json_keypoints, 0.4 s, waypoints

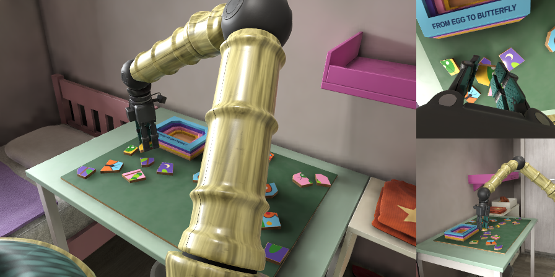R 814 -75 93, 8 -7 -99, -90 -42 -5, 35. Camera -114 -228 619, 87 -4 -49, -3 -100 2
{"arm": {"points": [804.1, -66.4, 212.0, 838.9, -63.0, 93.9, 789.1, -86.3, 91.4]}}

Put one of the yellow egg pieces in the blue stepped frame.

{"arm": {"points": [894.3, -119.9, 215.3, 937.2, -139.3, 102.2, 889.3, -131.3, 93.5]}}
